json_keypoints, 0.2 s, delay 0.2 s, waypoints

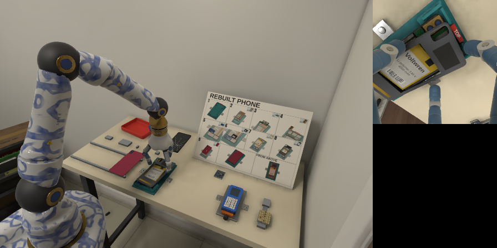R 420 -195 869, 7 -1 -100, 27 -96 2, 82, tips 0 -50 147, 42 24 147, -42 24 147. Base. Camera -260 -488 1479, 83 24 -51, 28 -96 2
{"arm": {"points": [412.0, -194.7, 988.3, 406.6, -146.3, 867.3, 434.1, -244.5, 869.8], "thumb": [0.0, -49.6, 147.0], "index": [42.4, 24.3, 146.7], "middle": [-42.0, 24.3, 146.9]}, "base": [0.0, 0.0, 0.000]}

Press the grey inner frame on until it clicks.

{"arm": {"points": [411.9, -193.6, 981.7, 406.1, -145.4, 860.5, 433.9, -244.4, 863.5], "thumb": [0.0, -49.9, 147.0], "index": [43.1, 24.4, 146.7], "middle": [-42.4, 24.7, 146.9]}, "base": [0.1, 0.4, 0.000]}
